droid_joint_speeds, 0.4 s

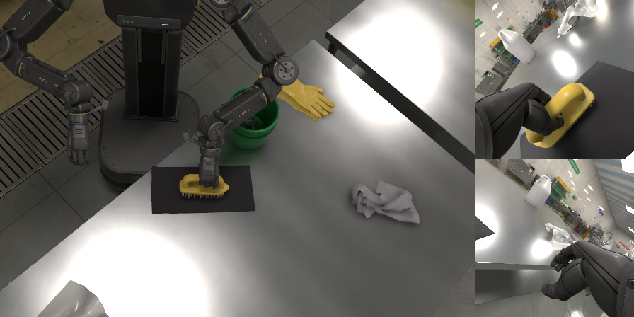R joints 30 48 -48 125 16 -72 55, 500 -170 161, 20 1 -98, 98 9 20, 32, tips 13 17 104, 18 62 105, 3 62 105, -11 62 102, -23 64 92. L joints 39 47 -63 105 23 -64 61, 520 193 65, 0 0 -100, -100 0 0, 0, tips 13 -31 103, 17 -46 105, 3 -39 104, -10 -42 102, -24 -66 92. Torso joints 792. Camera 1313 61 1811, -45 13 -89, 1 99 13

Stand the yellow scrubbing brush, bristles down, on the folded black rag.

[0.00, 0.00, 0.00, 0.00, 0.00, 0.00, 0.00, 0.60, 0.000, 0.000, 0.000, 0.000, 0.000, 0.000, 0.000, 0.000, 0.000, 0.000, 0.000, 0.000, 0.000, 0.000, 0.000, 0.00, 0.00, 0.00, 0.00, 0.00, 0.00, 0.00, 0.87, -0.002, 0.021, 0.001, 0.000, -0.021, 0.001, 0.000, -0.023, 0.002, -0.001, -0.021, 0.000, 0.000, -0.015, 0.000, 0.000]
